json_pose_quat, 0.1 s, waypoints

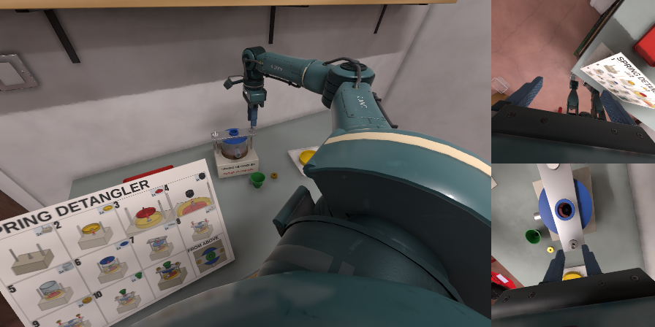R 464 -578 211, 1 1 -100, 80 -60 0, 33. L 464 230 390, 0 0 -100, 0 -100 0, 110. Base. Head -51 41. Camera 82 -66 555, 47 -58 -66, -78 -63 0
{"right": {"position": [0.464, -0.578, 0.211], "rotation": [0.003, -0.895, -0.446, -0.005], "gripper": 0.033}, "left": {"position": [0.464, 0.230, 0.390], "rotation": [0.000, 1.000, 0.000, 0.000], "gripper": 0.110}, "base": [0.000, 0.000, 0.000], "head": [-0.893, 0.724]}

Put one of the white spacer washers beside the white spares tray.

{"right": {"position": [0.464, -0.577, 0.211], "rotation": [0.000, -0.897, -0.443, -0.001]}, "head": [-0.890, 0.722]}
